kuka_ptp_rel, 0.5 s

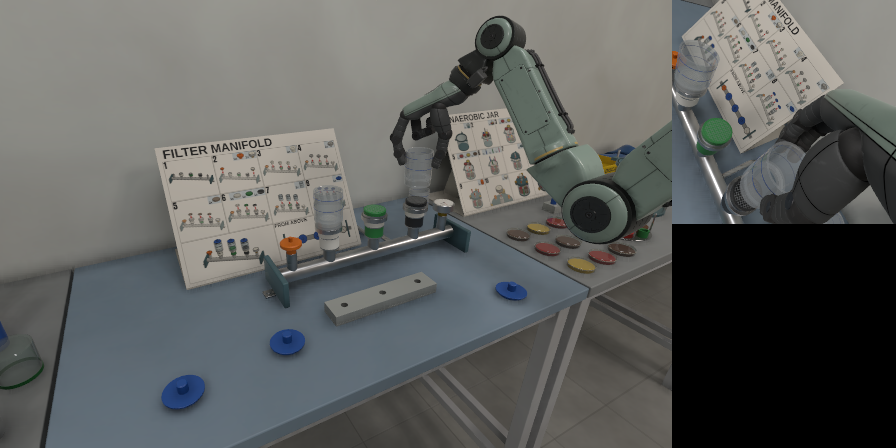R joints 22 26 115 17 -106 -18, 625 -140 237, 0 0 -100, 100 10 0, 51, tips 19 21 148, 31 91 150, 8 90 150, -14 51 68. Torso joints 662. Camera 293 628 473, 53 -73 -43, -81 -58 0

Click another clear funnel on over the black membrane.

PTP_REL {A1 0.01, A2 -2.56, A3 -1.06, A4 -0.26, A5 3.47, A6 -1.10}
GRIP(36.0)
